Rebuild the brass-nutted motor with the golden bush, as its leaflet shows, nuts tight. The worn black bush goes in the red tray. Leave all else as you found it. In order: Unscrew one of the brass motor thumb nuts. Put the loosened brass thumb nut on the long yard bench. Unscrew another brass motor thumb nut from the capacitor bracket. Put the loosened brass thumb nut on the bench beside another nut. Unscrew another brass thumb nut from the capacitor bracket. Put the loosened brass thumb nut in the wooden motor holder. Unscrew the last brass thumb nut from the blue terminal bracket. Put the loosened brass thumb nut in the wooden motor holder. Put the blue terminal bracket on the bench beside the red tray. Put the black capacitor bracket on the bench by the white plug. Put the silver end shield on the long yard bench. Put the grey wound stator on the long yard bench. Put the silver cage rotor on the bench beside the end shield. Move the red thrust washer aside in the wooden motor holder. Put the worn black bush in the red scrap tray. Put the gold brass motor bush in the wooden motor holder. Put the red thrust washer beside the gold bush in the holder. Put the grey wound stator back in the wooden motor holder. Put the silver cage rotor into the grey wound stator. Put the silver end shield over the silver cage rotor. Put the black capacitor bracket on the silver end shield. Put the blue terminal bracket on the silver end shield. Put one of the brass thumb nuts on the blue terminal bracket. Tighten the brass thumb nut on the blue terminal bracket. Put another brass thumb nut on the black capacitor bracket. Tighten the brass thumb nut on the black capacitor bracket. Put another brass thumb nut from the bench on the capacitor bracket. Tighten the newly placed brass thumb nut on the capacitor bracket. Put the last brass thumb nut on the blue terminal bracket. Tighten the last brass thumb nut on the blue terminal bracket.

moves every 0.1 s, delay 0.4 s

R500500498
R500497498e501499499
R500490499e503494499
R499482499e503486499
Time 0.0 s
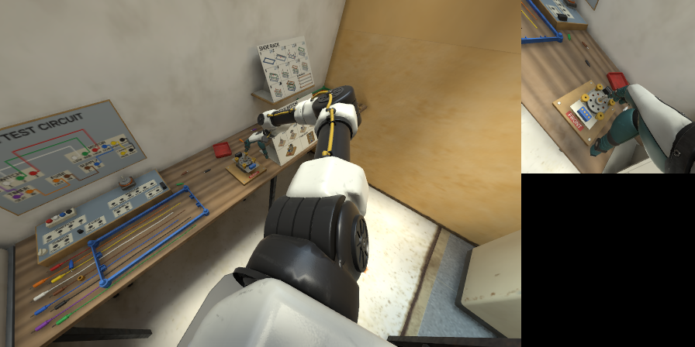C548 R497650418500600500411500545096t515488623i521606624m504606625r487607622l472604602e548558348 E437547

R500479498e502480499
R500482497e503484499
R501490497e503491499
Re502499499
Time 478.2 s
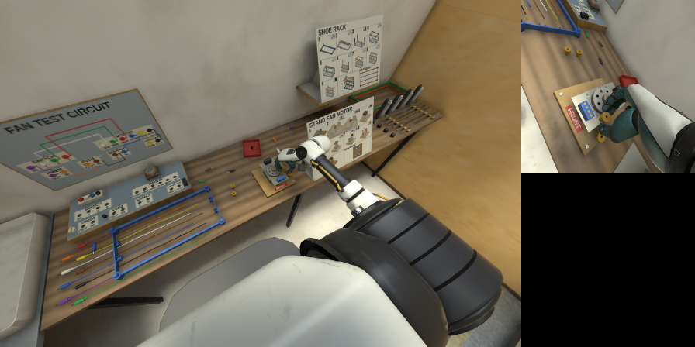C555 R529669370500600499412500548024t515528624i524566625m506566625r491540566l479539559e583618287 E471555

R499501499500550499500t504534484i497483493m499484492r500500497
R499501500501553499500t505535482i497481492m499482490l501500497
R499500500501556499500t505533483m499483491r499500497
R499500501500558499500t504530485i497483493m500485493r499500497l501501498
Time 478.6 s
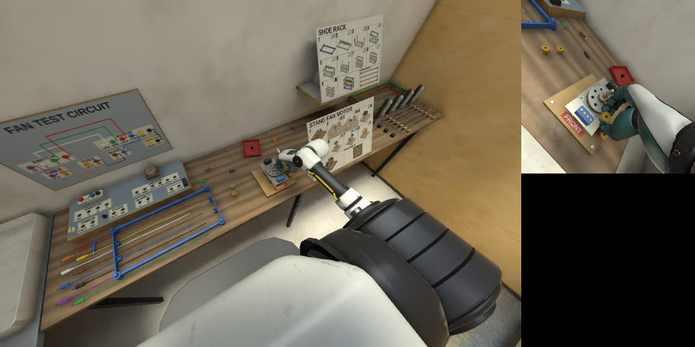C555 R529669369499600499432500574016t515532624i524562625m506563625r491540566l479539559e582621283 E471555

R499500501500561498500t503527488i497484494m501488495l501500498
R499500501500563498500t501523490i497487496m502491496r500500497l500500498
R499500501500564498500t500519493i497490497m501494498l500500498
R499501501500564499500t500514496i498493498m501496499r500501497l500500498
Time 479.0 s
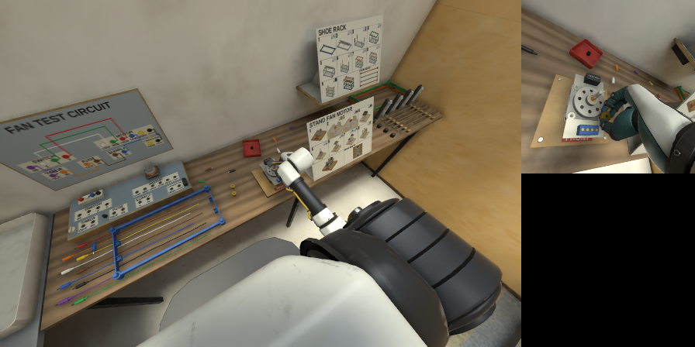C555 R529669369498600500499500600010t516536623i524561624m504560623r490540562l479540556e566632273 E471555

R499501500500564499500t500509497i498495498m500498499l500501498
R500501500499561499500t500506498i499497499m501499499r500501498l500501498
R500500500499541498500t500504499i499498500m501500500r500501498
R500500499499519499500t501506498i499496499m500498499r500501499l500501499
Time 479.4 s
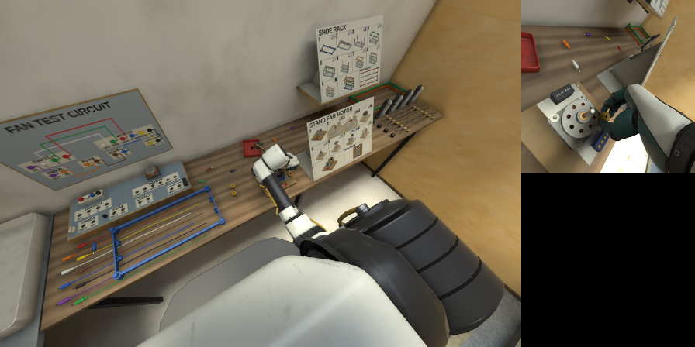C555 R529669370498600500574501567012t515534623i524561625m506560624r490540559l479540554e541636276 E471555

Rt502514496i498493498m500495498r500501500
Rt503513496i499494498r500501500
Rt502515495i498493497m500495498
Rt501508498i499496499m500497499
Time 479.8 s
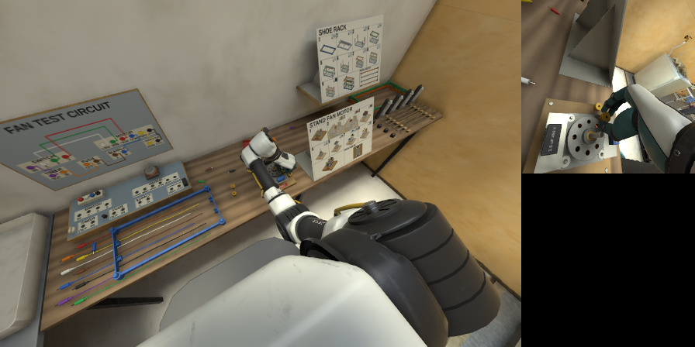C555 R529669370500600501600500505014t514532624i524561625m506562625r490542556l478541551e528630291 E471555

R500500499500499500500t500501500i500499500m500499500
R500500499500487500500t500498500i500502500m500502500r500499500
R500500499500465500500t500497500i500503500m500503500
R500499498500447500500
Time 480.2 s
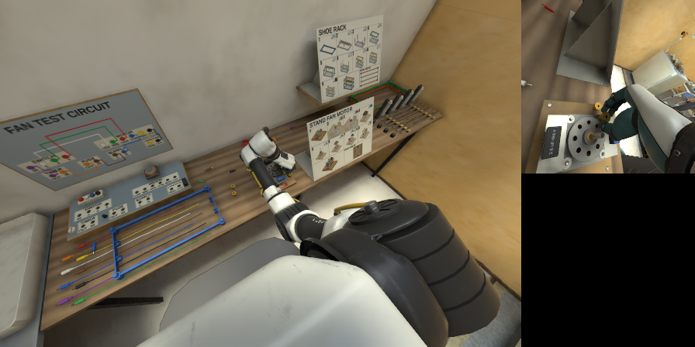C555 R529669370500600501600500503013t514533623i524561625m506561624r490542556l478542551e527629292 E471555

R500498498500439500500
R500498499500437500500
R500499499501436500500i500501500r500499502l500499501
R500500499501437501500t500499500m500501500r500498503l500500503
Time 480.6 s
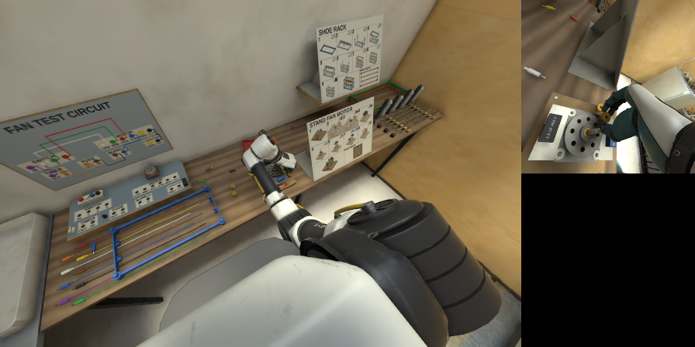C555 R529669370499600500595501532018t515530624i524564625m506564624r490542556l478542551e529631288 E471555

R499501499501438501500t500498500i500501500r500499506l500499504
R499501500500440501500i500501500
R499502499500443501500t500498501m500501501
R499502500500446501500r500500502l501498503
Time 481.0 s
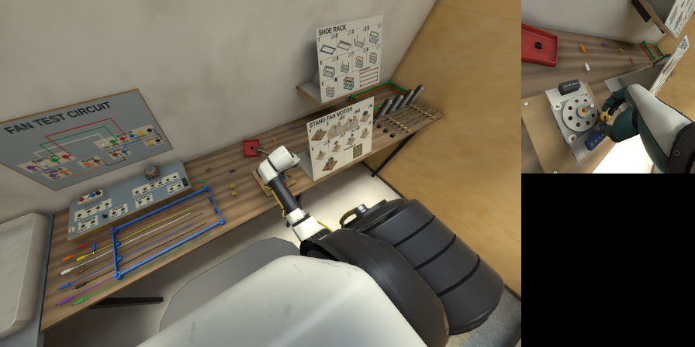C555 R529668370500600499537501593020t514530624i524565625m506564624r490541557l478541552e546636274 E471555

R499502500500449502500r500500502
R499501500499451502500r500500502l501499503
R499500500500458502500r500500502
R499499500500476501500
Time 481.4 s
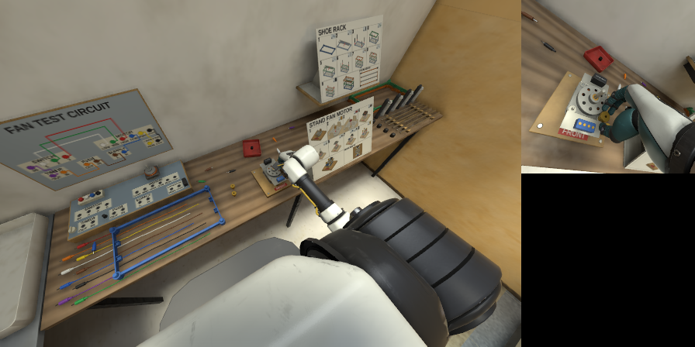C555 R529669369501600500459501591023t514528624i524566625m506566625r490540563l478540555e571629275 E471555

R499499500500491501500l500500501
hold
hold
R500501501500501500500t501504500i500497500m500496500
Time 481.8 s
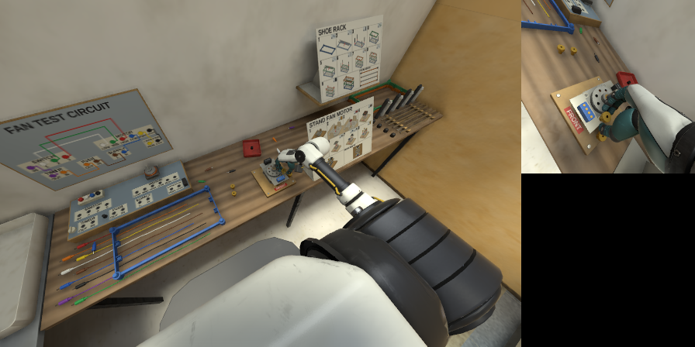C555 R529669369500600500414500551024t514527625i524566625m506566625r490540565l479539559e583620285 E471555

R500501500500505500500t501507499i499498500m500497499
R499501500500520500500t503523493i498490497m500489496r500501498l500501498
R499501499499536500500t501507498i499497499m500496498r499500500l501500500
R498501498500546500500t501514495i499493498m500493497r500500498l500500498
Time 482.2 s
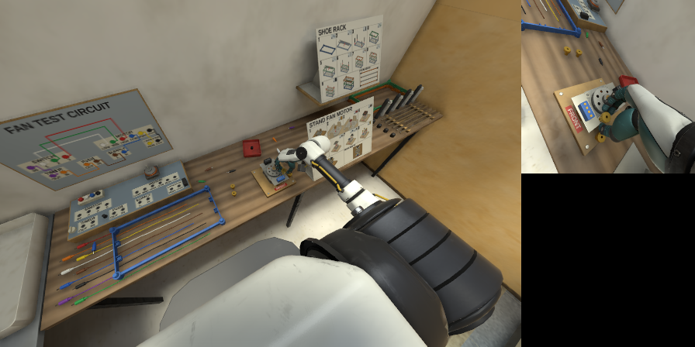C555 R529669369500600500412500548024t514527625i524566625m506566625r490540566l479539559e584618287 E471555

R498501499500550499500t503523490i498488496m499489495r500500497l500500497
R498501499501553499500t504529487i498485495m499486494l501500497
R498500500501556499500i498484495m499485494r500500497l501501498
R498500500500559499500i498485495m500486494r500500497l501501498
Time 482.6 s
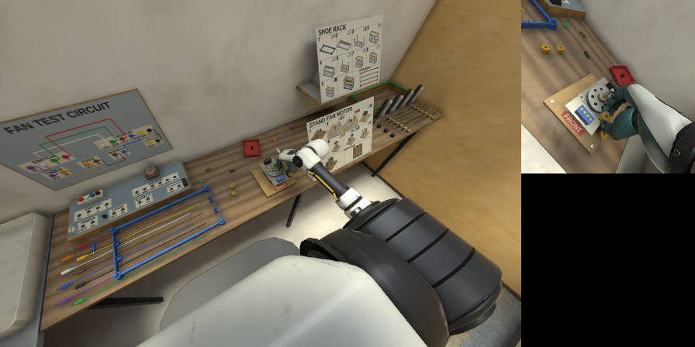C555 R529669370499600499438500579014t515534623i523563625m506562624r490540565l479539558e580623280 E471555

R499500500500561499500t504525489i497487495m500488495l500500498
R499501500500563499500t503520492i498490496m500491496r500500497l500500498
R498501500500564499500t502514495i498493498m500494498l500500498
R498501501500564498500t501511497i499495499m500497499r500501498l500501498
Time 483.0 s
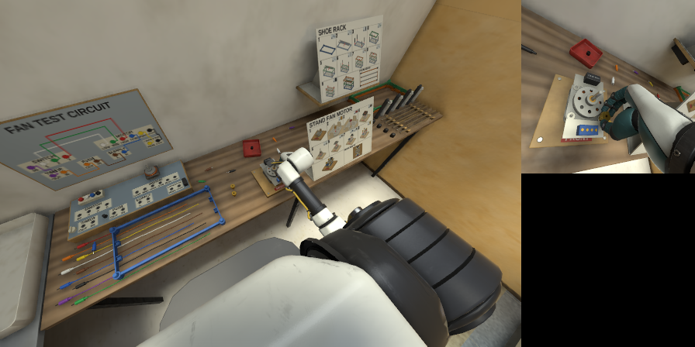C555 R529669369499600500498500600011t515535623i524562625m505561624r490540561l479540555e565632273 E471555

R499500501499564498500t501508497i499496499m500498499
R499500500499561499500t501507498i499497499m500498499r500501499l500501499
R500500500500542499500t502506498i499498499m500498499r499501499l500501499
R500500499500519499500t503510498i499496499m500497499
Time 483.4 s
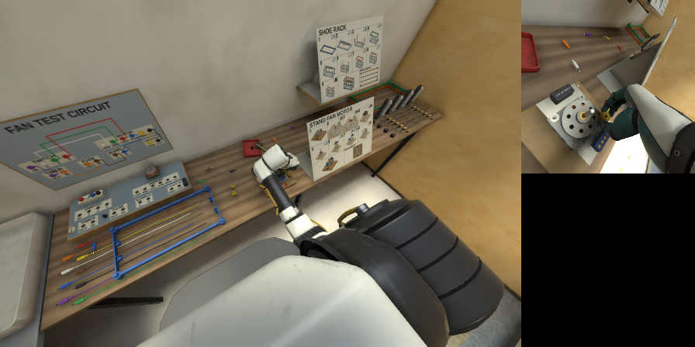C555 R529669370498600500574501567012t515534624i524562625m506561624r490540558l479540553e541636276 E471555

R500500499t504516495i499493498m500493498r499501499
Rt504520493i498492497m500492497r500501499
Rt504518493
Rt502510497i499496499m500496498
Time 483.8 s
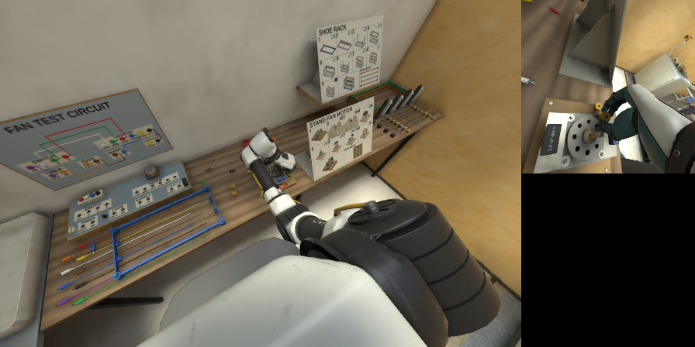C555 R529669370500600501600500505014t514533624i524562625m506562625r490542557l478541551e528630291 E471555

R500500499500499500500t500501500i500499500m500499500
R500500499500488500500t500498500i501502500m500502500r500499500
R500499499500465500500t500496500i500503500m500504500
R500499499500446500500i500503500
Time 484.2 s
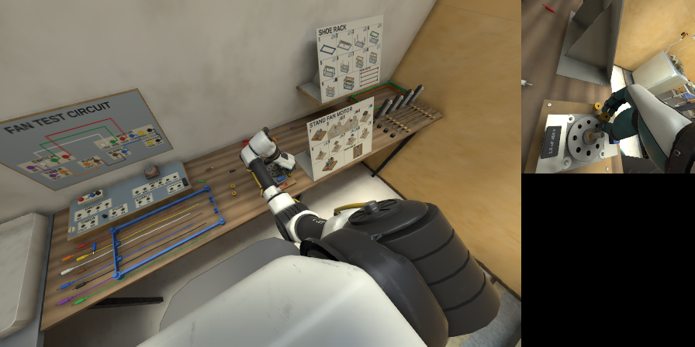C555 R529669370500600501600500504013t515534624i523562625m506561625r490542556l478542551e527629292 E471555

R500498498500437500500i500501500
R500500498500435500500
R500502499500435500500i500501500m500501500r500500503l500499501
R499503499501447501500t500499500r500499503l500498505
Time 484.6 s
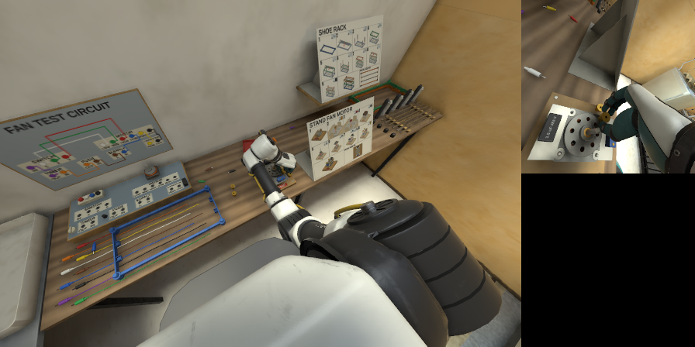C555 R529669370500600500594500533019t515530624i524564625m506564625r490542556l478542551e529631287 E471555

R499502499501469501500r500499507l501498505
Rl500499502
Rt500497501l501500502
hold
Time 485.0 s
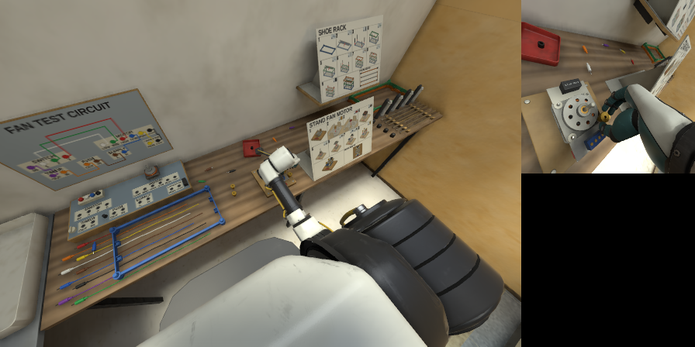C555 R529669370500600500529500596021t515529624i524566625m506566625r490541558l478540552e551636272 E471555

hold
Rt500496501l500500501
Rt500502501i500496501m500496501r500500502l500500503
R499502499500501500500t500503501
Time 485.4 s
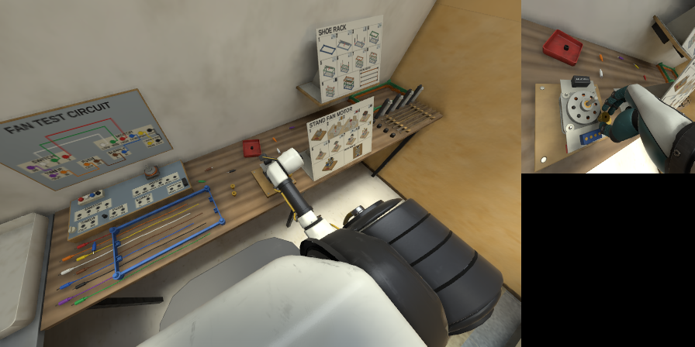C555 R529669370500600500519500598021t515529624i524566625m506566625r490540564l479539556e555635272 E471555

R499502499500513500500t500503500i500495500m500495500r500500502
R499502500500535500500t501508497i499496498m500496498r499500500
R498502500500554500500t503520492i498490496m499491495r500500497l500500498
R497501500500563499500t504526489i497488495m499489494
R498500501500565499500t506530487i497485495m499487494r500500497l501500497
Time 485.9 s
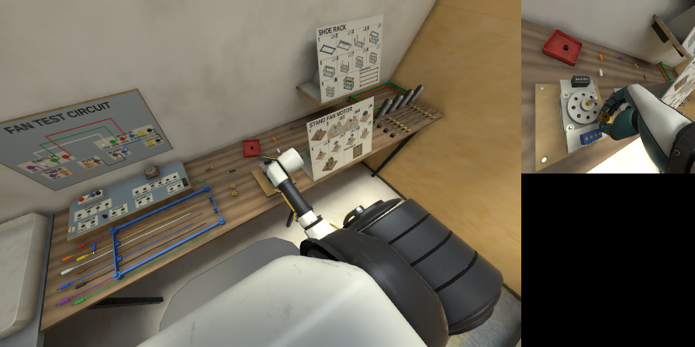C555 R529669370499600500521500598016t515532625i524563626m506563626r490540565l479539559e555635272 E471555

R499500502500565499500t508535483i497481492m500486493r500500497l501501498
R499499501500554499500l501501498
R500499501500531498500t510534484r500500497l500500498
R500499501500511499500t512528488i496485495m499488495l500500498
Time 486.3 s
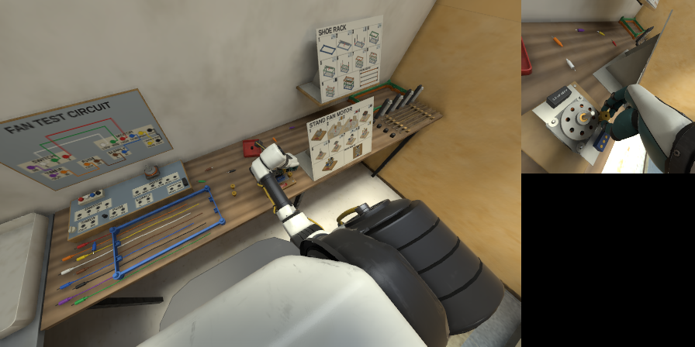C555 R529669369499600500580501560011t512535623i524562625m505560624r490540563l478539558e538635277 E471555

Rt513522491i496488496m499491497r500501497l500500498
R500499501500501500500t514517494i496491497m500494498r500501497l500501498
Rt514511497i497493498m500497499l500501498
Rt512508498i497494498m500498499r500501498l500501498
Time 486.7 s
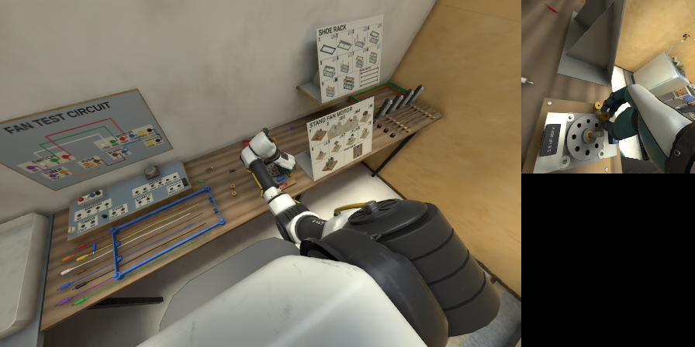C555 R529670369500600500600500505007t508537622i526560624m506559623r490540560l479540555e527630291 E471555

Rt510506499i498495499m500499500
Rt507504499i498496499m500501500
R500499501t503502500i500498500
R500499501500498500500t500501500i501500500r500499501l500500501
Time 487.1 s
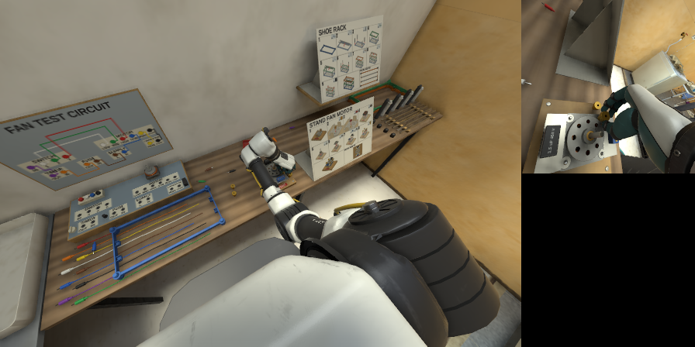C555 R529669369500600500600500504011t511535623i525562625m506559624r490541557l478541552e527629292 E471555

R500499501500481500500t500498500i501502500m500502500
R500499500501458500500t500497500i500505500m500504500
R500499499501442501500t501496500m500504500
R500498498500437500500i500502500
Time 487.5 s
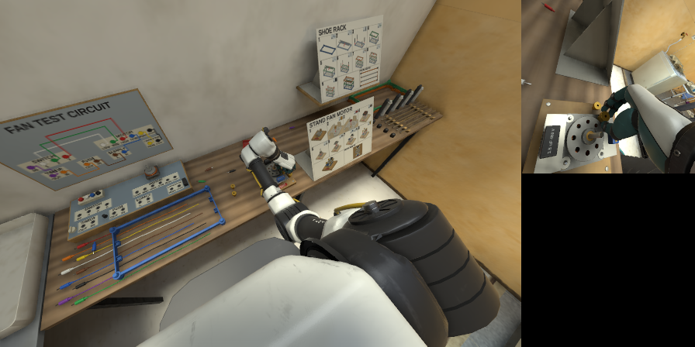C555 R529669369500600500600500504013t511533624i524562626m505560624r490542556l478541551e527629292 E471555

R500500499500435500500t502497500i499500499r500500503l500500501
R500502499501436500500t503498500m501501500l501498505
R500503499501453501500i499500500
R500503498501476501500t501499500r500500502
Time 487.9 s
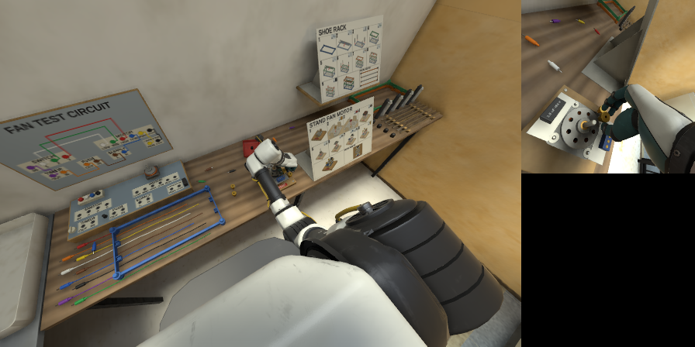C555 R529669370499600500582501558021t511530624i525567626m505564624r490541557l478541552e533634282 E471555

Rr500500502
R498502499t500497501l500500501
Rr500500502
Rt500496501
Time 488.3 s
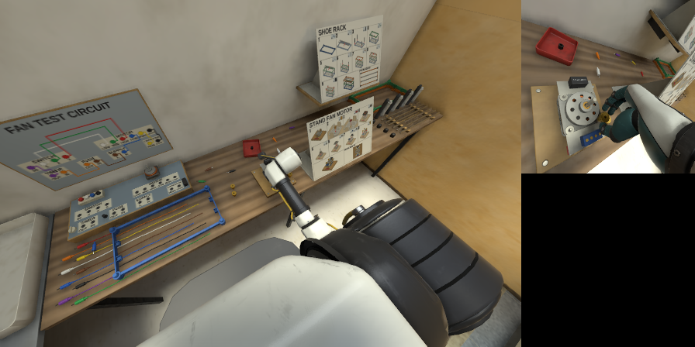C555 R529669370500600500522500598022t514529624i524567625m506565625r490541560l479540556e552635272 E471555

Rt501502501i500495500m500496501r500500504l500500502
R500502499500501500500t501503501
R500502499500509500500i500495500m500496501
R499502499500531500500t501511497i499494498m500495498r499500500
R498502500499551499500t503528488i497485494m499487493r500500497l501500498
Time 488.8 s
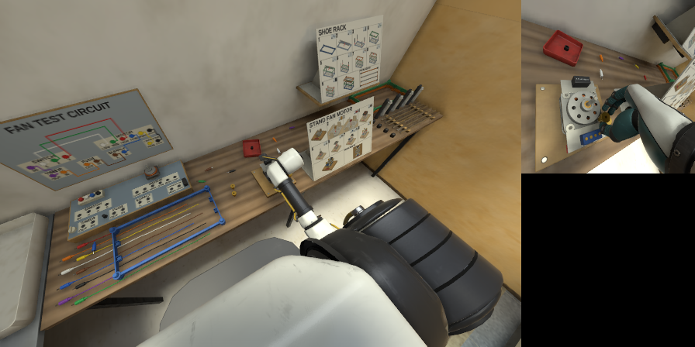C555 R529669370499600500519500598022t514529624i524567625m506565625r490541563l478539558e555635272 E471555

R498501500500562499500t505534482i497481492m499485491
R498500501500565499500t506527488i497485495m499487494r500500497l501500497
R499499501500566499500t510525490i497485495r500500497
R499499501500558499500t513523491i496486495l501500498
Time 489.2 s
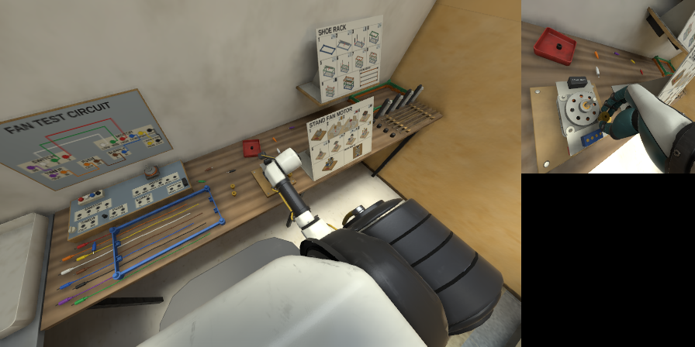C555 R529669370499600500535500594015t515532625i524563626m506561626r490541566l478539559e550636272 E471555

R500499500500536498500t514521492i497488496m500490496r500500497l500500498
Rt515516495i497491497m500493498l500500498
R500499499t516511497i498493498m500495498r500500497l500500498
Rt514508498i498495498m500496498l500501498
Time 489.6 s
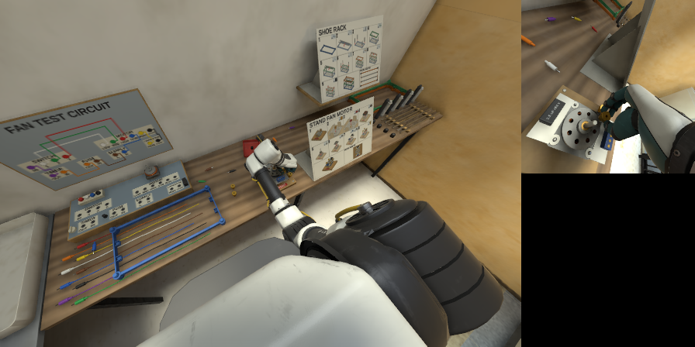C555 R529669370499600500594501534009t507536622i525560625m506560624r490540562l479540556e531633285 E471555

Rt510506499i498496499m500497499l500500498
Rt499504499i499498499m500498499l501500500
Rt494501499i500501500m500499500r500500501l500499501
Rt495499499i500502500m500502500
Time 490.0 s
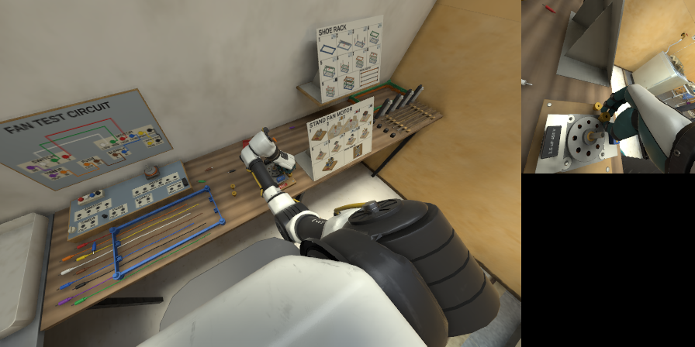C555 R529669370500600501600500504012t512534624i525560625m506561625r490540559l479540554e527629292 E471555

Rt496497499i500504500m500504500l500500501
Rt500493500i500507500m500508500r500500502l500500502
Rt504493501i499507500m500505500r500500504l500500503
Rt505496501i499503500l500500504
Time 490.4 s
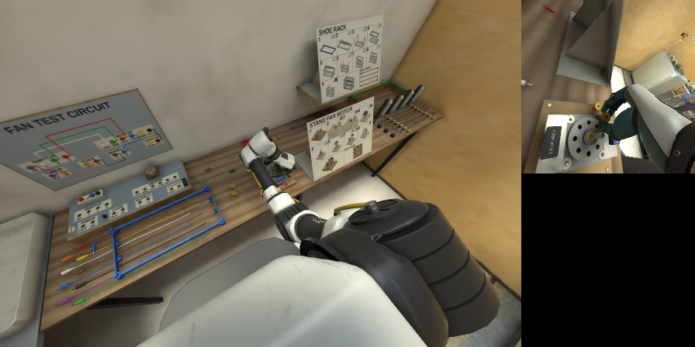C555 R529669370500600501600500504015t511532624i525562625m506562625r490540559l479539553e527629292 E471555

Rt504499501r500500504l501500504
R499497500l500500502
R499493500t502500500l500500502
R499489500r499500502l500500501
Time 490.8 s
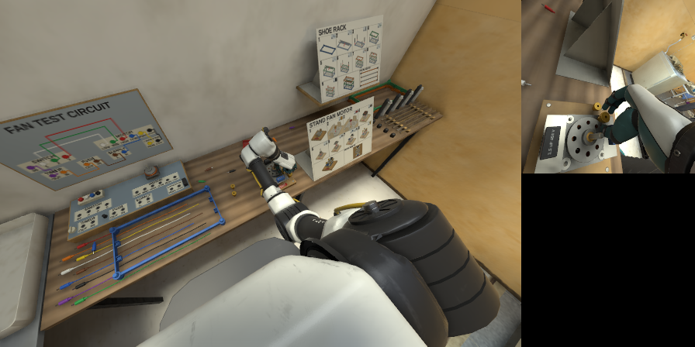C555 R529669370500600500600500504028t511525624i524569625m506568625r491540562l478539556e527629292 E471555

R500488499t501500500
R500491499r500500501
hold
hold
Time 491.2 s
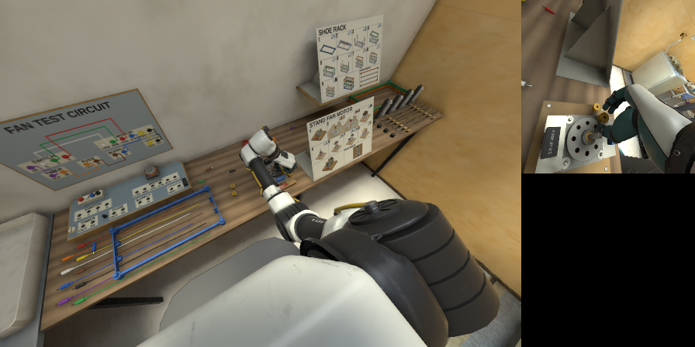C555 R529667370500600500600500504028t514525624i524568625m506568625r491540565l478539559e527629292 E471555

hold
R500501499500493500500t500499500i500501500m500501500
R502501500500485500500
R504502500500475500500
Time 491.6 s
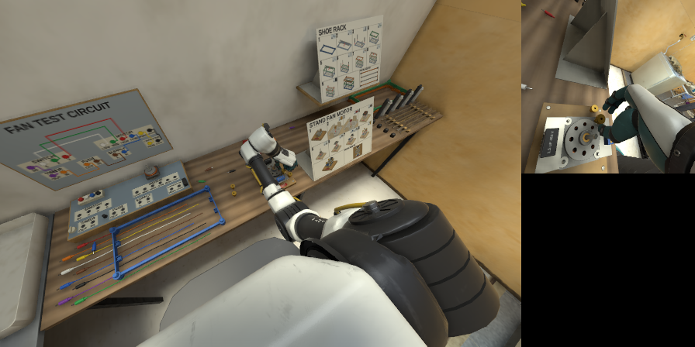C555 R529664370500600501600500504028t515525624i524568625m506568625r490540566l479539560e527629293 E471555

R505502501500468501500
R506503501500464501500
R506502501500464500500
R506502501501464500500
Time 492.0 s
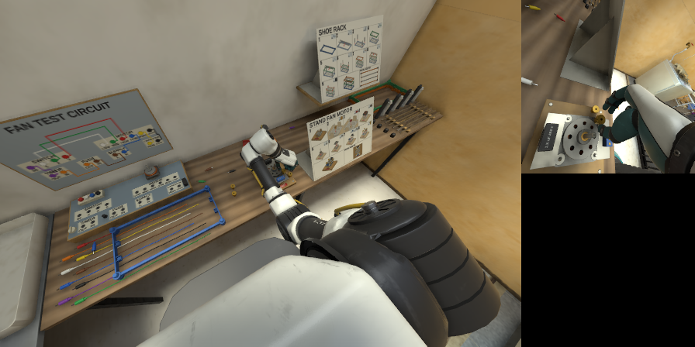C555 R530664370500600500599500517030t515524624i524569625m506569625r490540566l479539560e528630291 E471555

R505502501501464500500
R506503501500464500500
R506503501500464500500
R506503501500464500500
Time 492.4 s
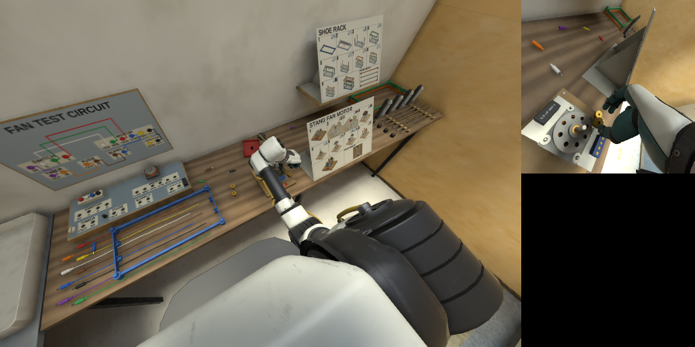C555 R532665371500600500579500561030t515524624i524569625m506569625r490540566l479539560e537634282 E471555

R506502501500464501500
R506502501500464501500
R506503501500464501500
R506509501500465501500
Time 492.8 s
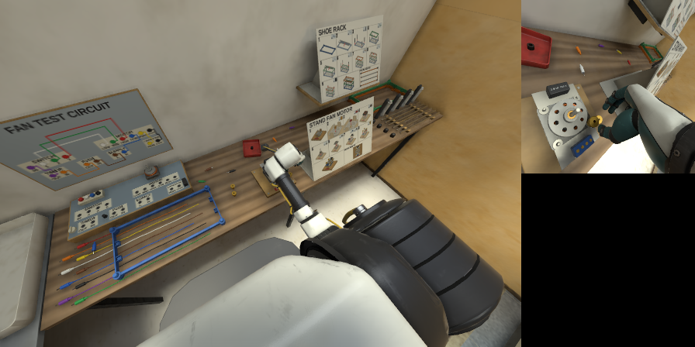C555 R535666372500600500540500592030t515524624i524569625m506569625r490540566l479539560e552635276 E471555

R505514501500468501500
R503517501500479501500
R502516501500490500500
R500511500500497500500
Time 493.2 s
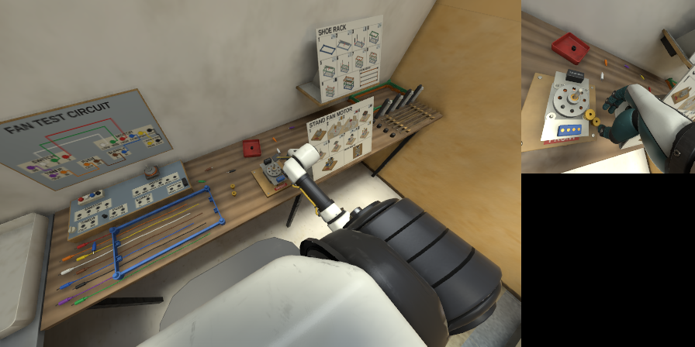C555 R537667372500600500491500600030t515524624i524569625m506569625r490540566l479539560e571629275 E471555

hold
hold
hold
hold
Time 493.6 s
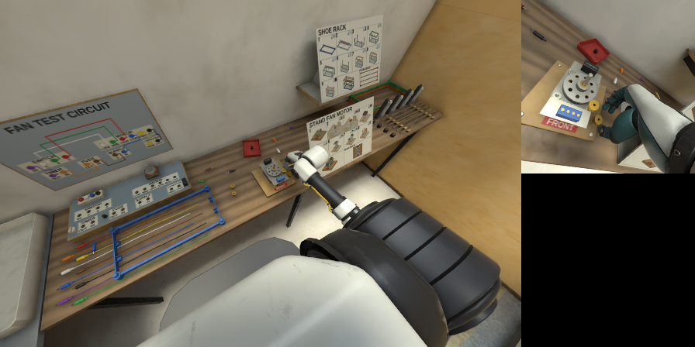C555 R538673372500600499466501594030t515524624i524569625m506569625r490540566l479539560e580624277 E471555

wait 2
R499505499
R499510499
R499515499
R499516500
R499514500
R499511500
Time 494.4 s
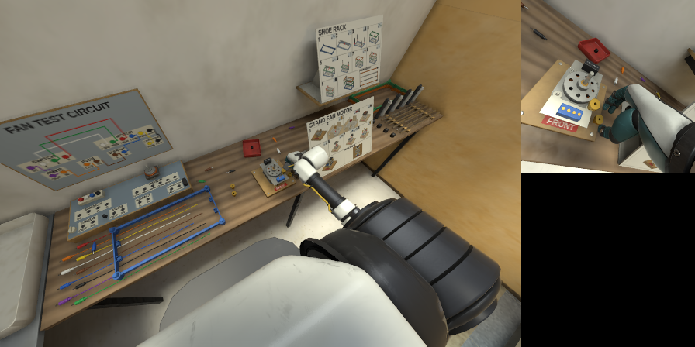C555 R538674372500600500466500594030t515524624i524569625m506569625r490540566l479539560e580625277 E471555

hold
R499503499
hold
hold
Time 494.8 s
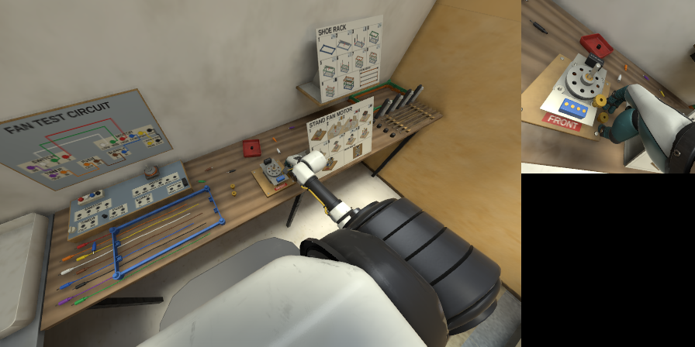C555 R538679372500600499466500594030t515524624i524569625m506569625r490540566l479539560e577627276 E471555

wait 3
Rt500506500i500495500m500495500
hold
Ri500495500m500495500
Rt500501500i500499500m500499500
Rt501513496i499494498m500494498r500500499l500500499
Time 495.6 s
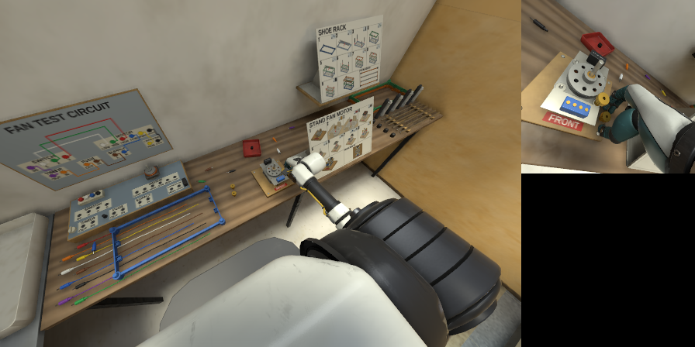C555 R538681372500600500466500594030t515524624i524569625m506569625r490540566l479539560e576627275 E471555

Rt503529489i498486495m499487494r500500497l500500497
Rt505539480i497480492m499480490l501500497
Rt505535482r500500497
R500497500t504533483r500500497l501501498
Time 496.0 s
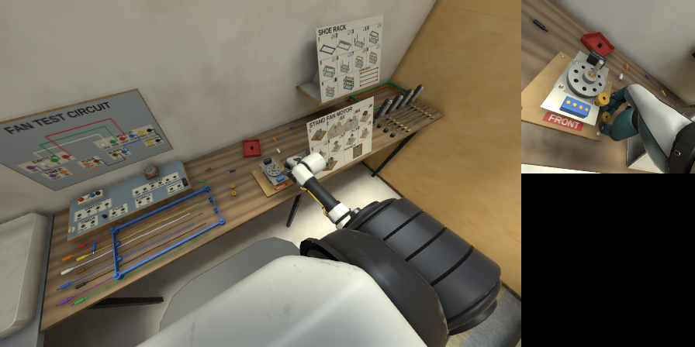C555 R538681372500600500466500594019t515530624i524564625m506564625r490540566l479539560e576627275 E471555

R499492500t503530486i498484494m497482492r500500497l501500498
R499482500t502526489i498487496m497485494r500500497l500500498
R498471500t502521492i499490497m498488496r500500497l500500498
R491465506t501516494i499492497m501491496l500500498
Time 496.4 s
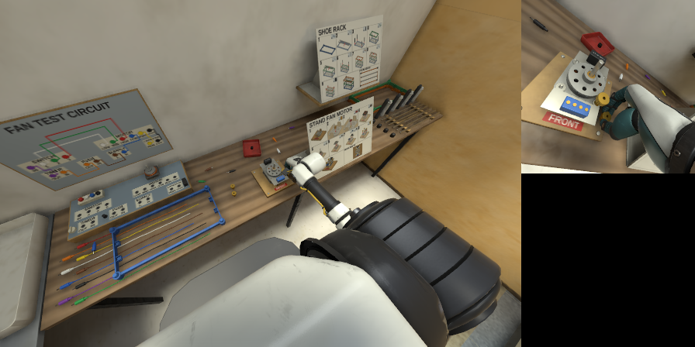C555 R538681372500600500466500594012t516535623i523561624m508563625r490540563l479539557e576627275 E471555

R477468514t500511496i500494498m501493497r500501498l500501498
R466477522t500508498i499496499m500495498l500501498
R461489525t500506498i499497499r499501498
R466498522t500510497i499496499m500493497r499501499l500501499
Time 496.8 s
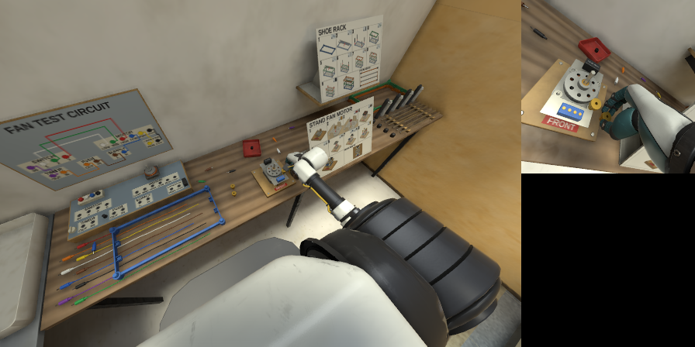C555 R538672373500600500466500594012t516535623i523561625m505563625r491540559l479540554e579625276 E471555

R477503514t500511496i499495498
R488504507t501515495i499493498m500492497r500502499
R495503502t501517494m499491496
R498501500t501519493i499492497m499490495
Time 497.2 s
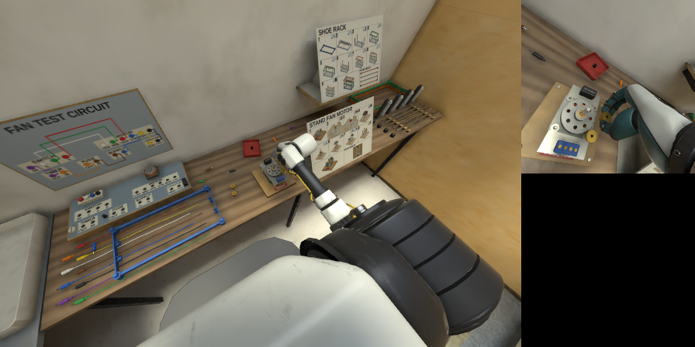C555 R526664381500600499466500594014t515533624i523561625m506563625r490541557l479541552e567628284 E471555

hold
Ri499491497m500489496
Rt502521492i499491497
Rt502522492i498490497m500488495
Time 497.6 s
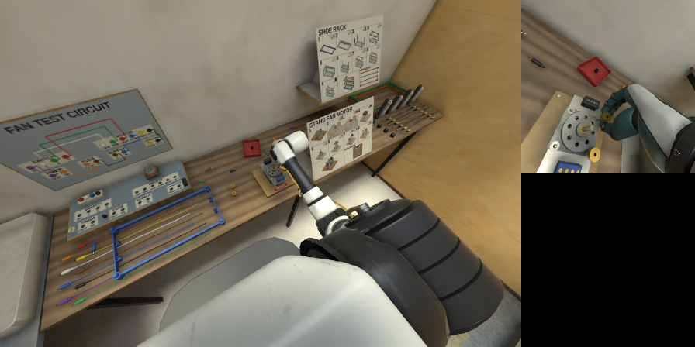C555 R521665384500600499466501594013t515534623i523561625m506563625r490543556l478541551e557630287 E471555

Rt502521492i498491497
Rt501519493m499488495
Rt501517494i499493498m499490496
Rt501515495m499491496
